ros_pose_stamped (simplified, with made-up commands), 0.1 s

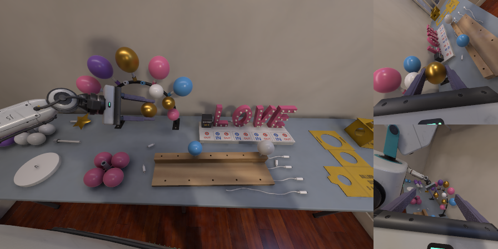R 241 -210 511, 40 92 -7, 90 -37 25, 128. L 529 222 273, 54 -70 -47, -72 -9 -69, 62. Base. Head 9 45. Camera 150 13 598, 70 11 -71, 16 -99 0
right_pose: {position: {x: 0.2406, y: -0.2096, z: 0.5106}, orientation: {x: -0.556, y: -0.474, z: -0.613, w: 0.300}}
right_gripper: {position: 0.1280}
left_pose: {position: {x: 0.5294, y: 0.2224, z: 0.2731}, orientation: {x: 0.529, y: -0.674, z: 0.516, w: 0.006}}
left_gripper: {position: 0.0617}
base: {forward: 0.0000, left: 0.0000, turn_left: 0.000}
head: {pan: 0.157, tilt: 0.787}

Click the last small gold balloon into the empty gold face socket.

right_pose: {position: {x: 0.2407, y: -0.2095, z: 0.5106}, orientation: {x: -0.557, y: -0.474, z: -0.612, w: 0.300}}
left_pose: {position: {x: 0.5339, y: 0.2737, z: 0.2846}, orientation: {x: 0.502, y: -0.677, z: 0.537, w: -0.033}}
left_gripper: {position: 0.0560}
